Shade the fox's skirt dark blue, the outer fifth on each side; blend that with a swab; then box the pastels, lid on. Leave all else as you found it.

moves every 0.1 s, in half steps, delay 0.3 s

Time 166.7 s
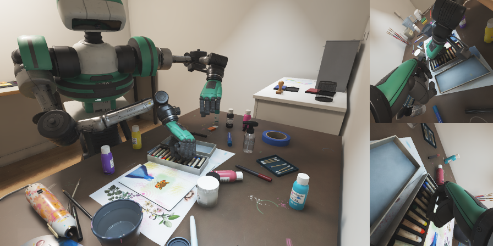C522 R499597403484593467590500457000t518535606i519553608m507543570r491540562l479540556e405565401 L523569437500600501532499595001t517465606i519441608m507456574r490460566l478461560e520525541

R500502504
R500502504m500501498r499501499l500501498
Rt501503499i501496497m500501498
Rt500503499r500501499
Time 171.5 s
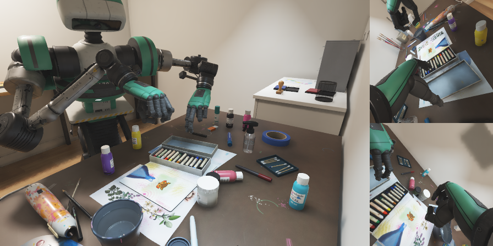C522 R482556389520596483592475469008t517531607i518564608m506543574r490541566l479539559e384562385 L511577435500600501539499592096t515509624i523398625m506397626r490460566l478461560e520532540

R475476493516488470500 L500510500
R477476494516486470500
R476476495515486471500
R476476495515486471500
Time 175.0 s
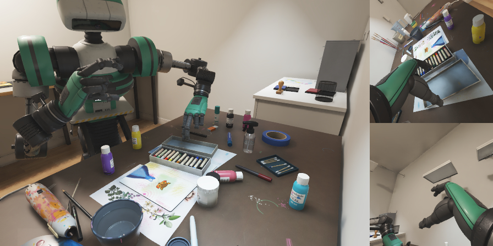C522 R458525385582500557524409465094t516491624i522603625m506598626r490541566l479539559e364589417 L509583435500600501540499592096t515509624i523398625m506397626r490460566l478461560e520536539

L497504503
L490514505
L482526508500502500500
L474538514
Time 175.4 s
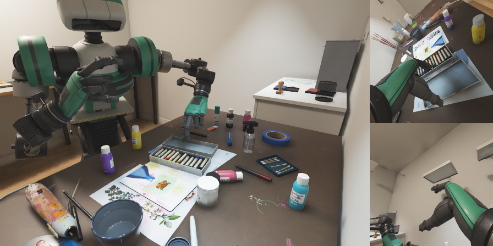C522 R458525385582500557524409465096t515488623i523606624m506606625r490541566l479539559e364589417 L509583435500600501540499592096t515509624i523398625m506397626r490460566l478461560e520536539

L471544515
L477540511
L487532506
L495526502
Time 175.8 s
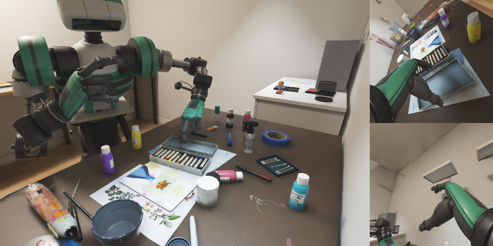C522 R458525385582500557524409465096t515488623i523606624m506606625r490541566l479539559e364589417 L506588437500600501541499591096t515509624i523398625m506397626r490460566l478461560e519534541

L499522502
L500516500
L501510498
hold
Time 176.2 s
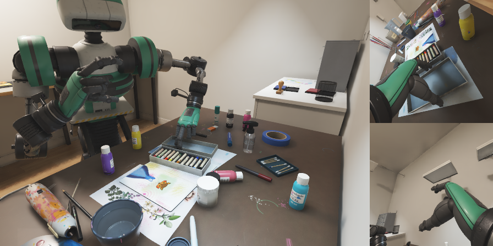C522 R458525385582500557524409465096t515488623i523606624m506606625r490541566l479539559e364589417 L502596438500600501541499591096t515509624i523398625m506397626r490460566l478461560e519534542

hold
L499500502
hold
hold
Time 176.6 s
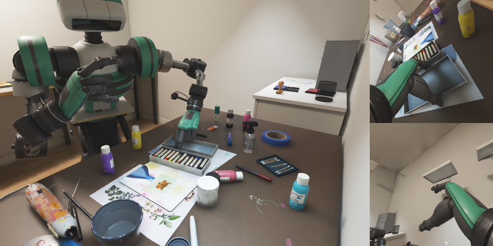C522 R458525385582500557524409465096t515488623i523606624m506606625r490541566l479539559e364589417 L502599438500600501541499591096t515509624i524398625m507398626r490460566l478461560e518537542

Lt500498500i500502500m500501500
Lt500493500i500508500m500507500
Lt500489500i500511500m500512500
Lt500497501i500501500m500502500
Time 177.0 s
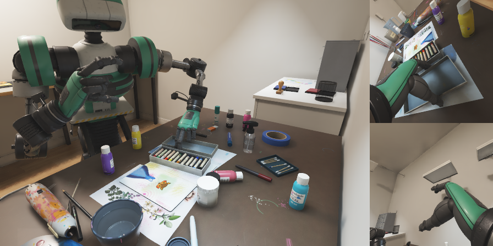C522 R458525385582500557524409465096t515488623i523606624m506606625r490541566l479539559e364589417 L502599438500600501541499591096t515509624i523398625m506397625r490460566l478461560e518536542

Lt501493502i500501501m500499500r500499498l501500498
Lt501487503i500503502m500500501r500500497
Lt500489502i500506502m500503501l501499497
Lt500490501i499508501m500505500r500500497
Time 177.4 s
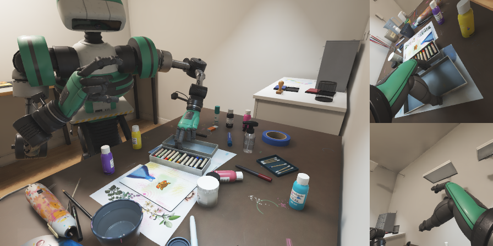C522 R458525385582500557524409465096t515488623i523606624m506606625r490541566l479539559e364589417 L502599438500600501541499591088t515505624i524403625m506402625r490460566l478461560e518536542

Lm500506500r500500497l501500497
Ll500500498
Lr500500497l500500498
Lm500504500l500500498
hold
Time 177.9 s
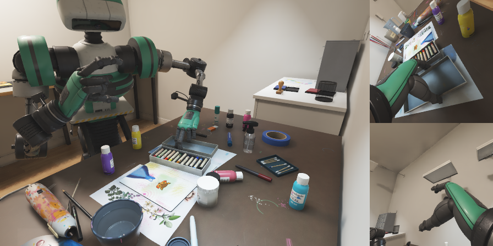C522 R458525385582500557524409465096t515488623i523606624m506606625r490541566l479539559e364589417 L502599438500600501541499591085t515502625i523402625m506402626r490460561l479460555e518536542

Lr500499498l500499498
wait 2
L500494500r500499499l500499499
L500488500
L500476500
L500462500r499499499
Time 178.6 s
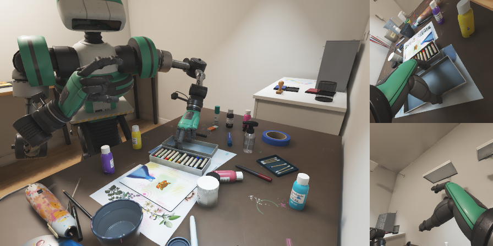C522 R458525385582500557524409465096t515488623i523606624m506606625r490541566l479539559e364589417 L502599438500600501541499591085t515502625i523402625m506402625r490459558l478459552e518536542

L500444500
L498432499
L494426498499500504500
L491426495495500509500e501418498
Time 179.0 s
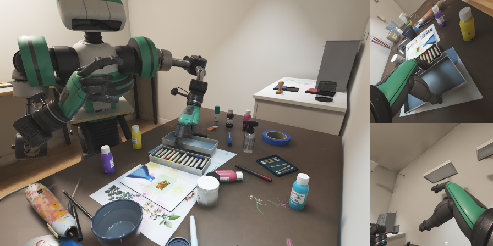C522 R458525385582500557524409465096t515488623i523606624m506606625r490541566l479539559e364589417 L503592438500600501541499591085t515502625i523402625m506402625r490458557l478459551e519533542

L487432489487502517500e495422502
L487440484483502522500
L484448479479502527500
L480454478478502530500
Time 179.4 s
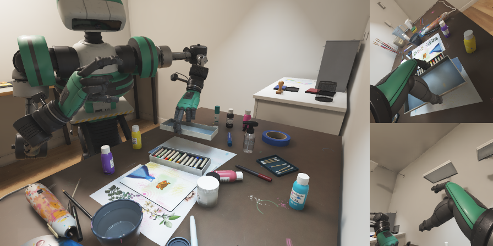C522 R458525385582500557524409466096t515488623i523606624m506606625r490541566l479539559e364589417 L501576437496600497541504591085t515502625i523402625m506402625r490458556l478459551e520518542

L479454477477502532500
L479454477476502530500
L479456477476502530500
L479456477476502531500
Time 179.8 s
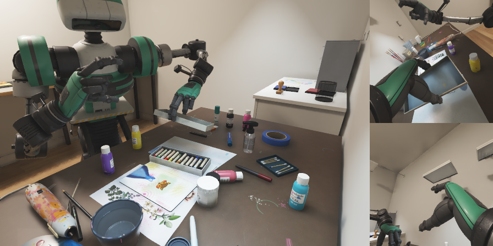C522 R458525385582500557524409465096t515488623i523606624m506606625r490541566l479539559e364589417 L497565432477596483539526588085t515502625i523402625m506402625r490458556l478459551e519513543

L477456475477502532500
L479458477478502530500
L482466480481502523500
L485474484485502518500
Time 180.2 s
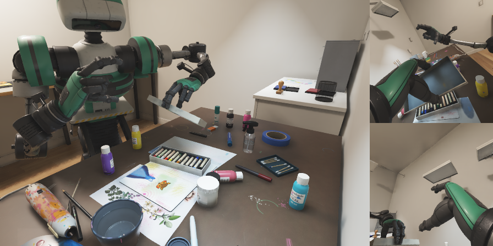C522 R458525385582500557524409465096t515488623i523606624m506606625r490541566l479539559e364589417 L491555427456584467532549581085t515503625i523402625m506402625r490458556l478459551e519516543

L488478487488502515500e503536492
L489478490490500515500e498550493
L486472486485500522500e494578493
L482462480479500527500e487606482
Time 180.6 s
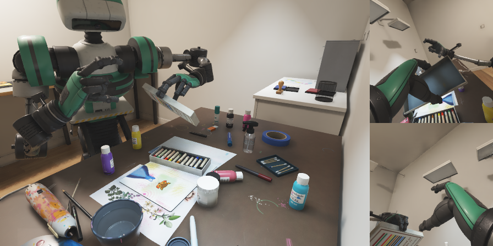C522 R458525385582500557524409466096t515488623i523606624m506606625r490541566l479539559e364589417 L487548422443571458524563574085t515503625i523402625m506402625r490458556l478459551e520522542

L479458475476502530500e481616472
L477458475476502530500e473614462
R499500502 L477458475476502530500e465612455
L477458475476500530500e456608447
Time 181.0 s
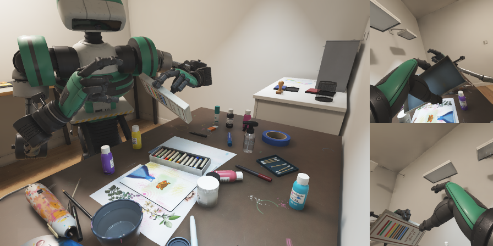C522 R458525385582500557524409465096t515488623i523606624m506606625r490541566l479539559e364589417 L484540418432554451513575565085t515503625i523403625m506402625r490458556l478459551e519538540

R505498504 L477458475476502530500e447602442
R511500506 L477458476476502530500e439594435
R515500510 L479462477479502527500e438580437
R520500514 L482468480483500523500e442564444
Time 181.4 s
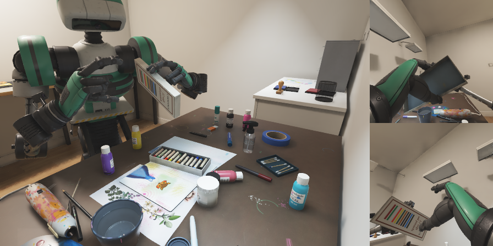C522 R458525386582500557524409465096t515488623i523606624m506606625r490541566l479539559e364589417 L478530412422529444495586551085t515503625i523403625m506402625r490458556l478459551e512562530

R524498515e506498496 L487478484487500519500e454544457
R522500515e501496492 L491486490490500511500e466526470
R515500512e496496492 L495492496e482512485
R510500508e495496492
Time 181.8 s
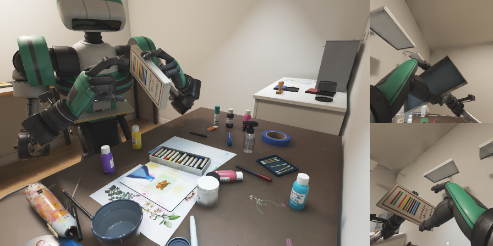C522 R462525388582500557524409465096t515488623i523606624m506606625r490541566l479539559e366589417 L473522407418505443479590538085t515503625i523403625m506402625r490458556l478459551e499579517

Re496498492
hold
hold
hold
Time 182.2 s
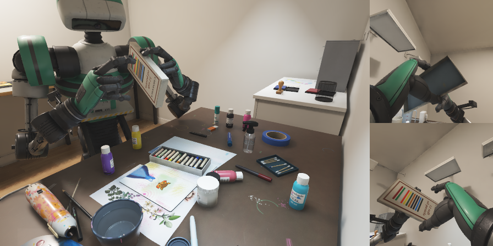C522 R465525390582500557524409466096t515488623i523606624m506606625r490541566l479539559e365588416 L473521406418501443477591535085t515503625i523403625m506402625r490458556l478459551e494582513

hold
hold
Lt499491501i500507501r500499499
hold
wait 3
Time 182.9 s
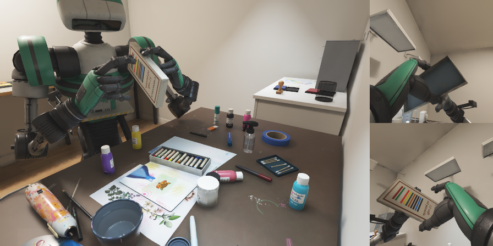C522 R465525390582500557524409466096t515488623i523606624m506606625r490541566l479539559e365588415 L473521406418501443477591535085t515503625i523403625m506402625r490458556l478459551e495582513

R509498505
R519498513 Lt502490501i500506501
R528496521
R536494524e512494490
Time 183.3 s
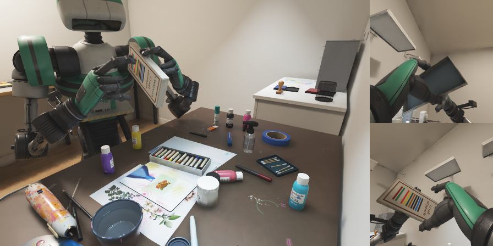C522 R465525390582500557524409465096t515488623i523606624m506606625r490541566l479539559e365588415 L473521406418501443477591535085t514503625i524403625m506402625r490457556l478459551e495582513

R534494523e504490482
R527498519e505494487
R519500513e508498496
R512500509e506500500
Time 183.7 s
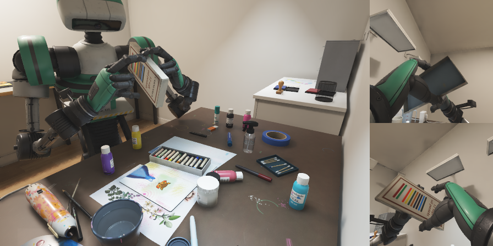C522 R472525395582500557524409466096t515488623i523606624m506606625r490541566l479539559e368588415 L473521406418501443477591535085t515503625i524403625m507402625r490457556l478459551e495582513

R505498504e504500500
Re502500501
hold
hold
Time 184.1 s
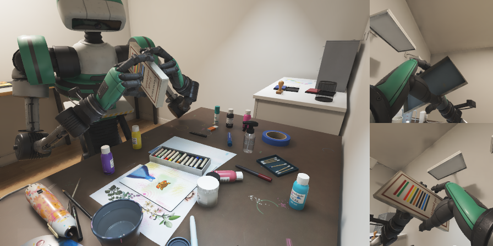C522 R475525397582500557524409465096t515488623i523606624m506606625r490541566l479539559e369587413 L473521406418501443477591535085t515503625i524403625m507402625r490457556l478459551e494582513

hold
Rt500511502i500495501m500495500
Ri500489501m500490500
Ri500488501m500488500
Rt500501500i500494499m500490500
Rt500506501i500505500m500502500
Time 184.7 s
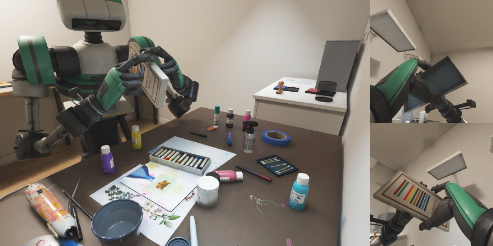C522 R475525397582500557524409465095t515493624i523602626m506603625r490541566l479539559e369587414 L473521406418501443477591535085t515503625i524403625m507402625r490457556l478459551e494582513

Rt500512502i500504501m500501500r500500497l500500498
Rt500516502i500500501m500499500l501500497
Rt500512501m500496500
Rt501511501i500495501m500494500r500500497l501501497
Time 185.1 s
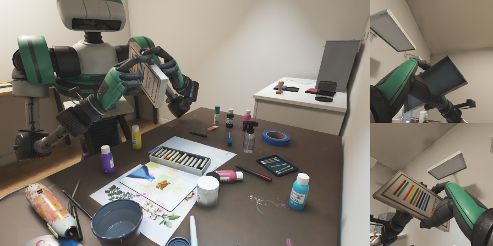C522 R475525397582501557524409466088t515496624i524600626m506598625r490541566l479539559e369587413 L473521406418501443477591535085t515503625i524403625m507402625r490457556l478459551e495582513

hold
Ri500497501r500500497l500500498
Rr500500497l500500498
hold
Rr500501497l500501498 Lt501495501i499504501m500503500
Lt500499500i500501500m500501500
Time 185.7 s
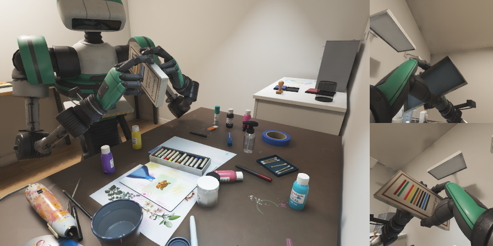C522 R475525397582501557524409466086t515499625i524600626m506599625r490540560l479540554e369587414 L473521406418501443477591535085t514502625i524403625m507402625r490457556l478459551e495582513

Lt500501500i500499500m500499500
Rr499501499l500501499 Lt500502500i500499500m500498500
Lt500502500i500498500m500498500
Lt500503500i500498500m500497500
Rr500501499 Lt500507499i500496500m500494500r500501502l500501502
Li500495499r500502506l500501503
Lt501505499r500501505l501503504
Lr500501503l501501505
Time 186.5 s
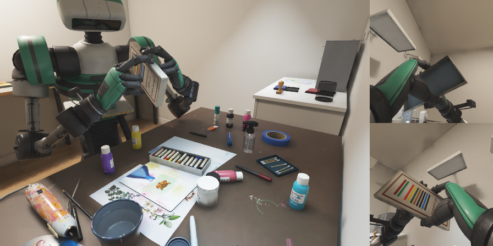C522 R475525397582500557524409466086t515499625i524600626m506599625r490542557l478541551e369587414 L473521406418501443477591535093t514506624i524398625m507398625r490457556l478459551e494582513

Lr500500502
Lr500500502l500500503
Lm499500500r500500502
Lr500500502l500500502
